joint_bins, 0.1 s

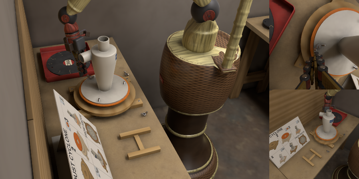R joints 8 29 30 82 14 49 -57, 607 -27 121, -14 20 -97, -62 75 24, 0. Torso joints 264. Camera 672 1126 992, -21 -73 -65, -97 24 5

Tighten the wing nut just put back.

127 125 130 130 126 126 105 29 128
